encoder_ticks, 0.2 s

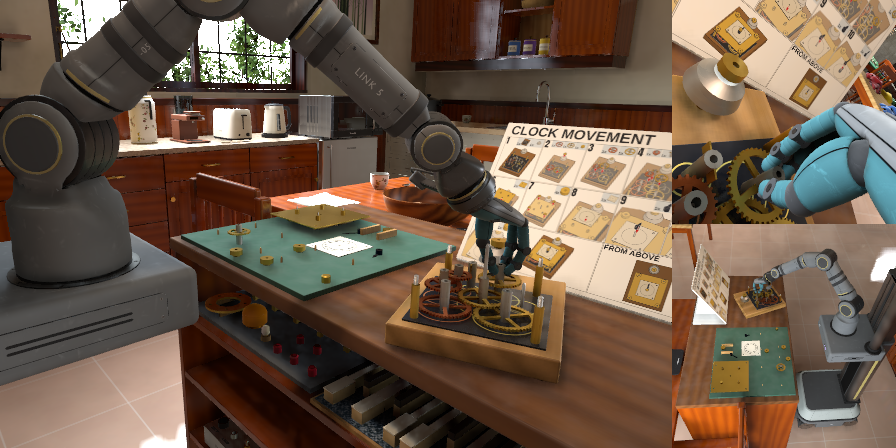R joints 45 40 10 92 6 8 -15, 524 -326 85, 7 -4 -100, 86 -50 8, 5, tips 12 30 104, 20 47 105, 5 47 105. Torso joints 590. Base. Camera -98 -657 323, 65 71 -26, 74 -67 1
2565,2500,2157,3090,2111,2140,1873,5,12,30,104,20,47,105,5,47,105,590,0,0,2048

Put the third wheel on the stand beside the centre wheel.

2564,2511,2157,3091,2110,2128,1872,0,14,38,102,19,41,103,5,44,104,590,0,0,2048
